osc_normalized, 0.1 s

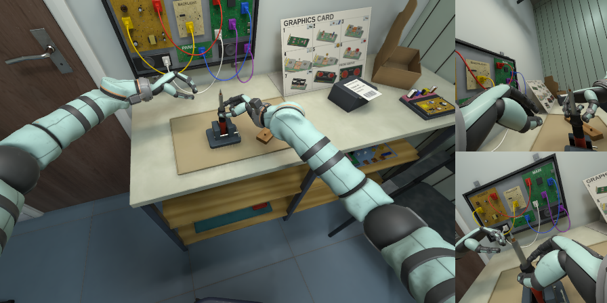R 663 71 123, 1 91 -41, 100 -1 0, 13, tips 13 21 104, 13 58 105, 5 36 63. L 700 166 152, 0 -82 -57, -77 36 -52, 7, tips 13 -30 105, 18 -49 106, 4 -49 106. Camera 216 9 513, 60 7 -79, 9 -100 -2

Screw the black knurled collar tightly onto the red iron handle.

[0.000, 0.000, 0.000, 0.000, 0.000, 0.000, 0.75, 0.002, 0.017, 0.000, 0.000, -0.014, 0.001, 0.000, 0.000, 0.000, 0.000, 0.000, 0.000, 0.000, 0.000, 0.000, 0.83, 0.000, 0.000, 0.000, 0.000, 0.000, 0.000, 0.000, 0.000, 0.000]
